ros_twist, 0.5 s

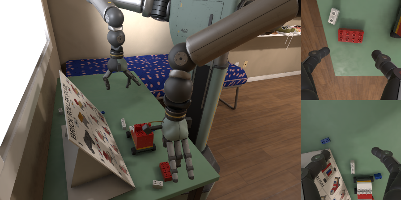R 384 -250 135, 1 -1 -100, -83 55 -1, 76, tips 0 -48 145, 23 103 129, 0 46 146, -23 102 129. L 550 170 91, 2 3 -100, -61 -79 -4, 77, tips 0 48 145, 23 -101 130, 0 -47 146, -23 -103 129. Base. Camera 927 355 530, -70 -51 -50, -62 79 5

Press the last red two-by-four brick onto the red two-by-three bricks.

right_twist: {linear: {x: 0.000, y: 0.000, z: 0.000}, angular: {x: 0.00, y: 0.00, z: 0.00}}
right_gripper: {position: 0.076}
right_thumb: {thumb_x: 0.000, thumb_y: 0.000, thumb_z: 0.000}
right_index: {index_x: 0.000, index_y: 0.000, index_z: 0.000}
right_middle: {middle_x: 0.000, middle_y: 0.000, middle_z: 0.000}
right_ring: {ring_x: 0.000, ring_y: 0.000, ring_z: 0.000}
left_twist: {linear: {x: 0.001, y: 0.000, z: -0.061}, angular: {x: 0.00, y: 0.00, z: 0.00}}
left_gripper: {position: 0.078}
left_thumb: {thumb_x: 0.000, thumb_y: 0.000, thumb_z: 0.000}
left_index: {index_x: 0.000, index_y: 0.000, index_z: 0.000}
left_middle: {middle_x: 0.000, middle_y: 0.000, middle_z: 0.000}
left_ring: {ring_x: 0.000, ring_y: 0.000, ring_z: 0.000}
cmd_vel: {linear: {x: 0.000, y: 0.000}, angular: {z: 0.000}}
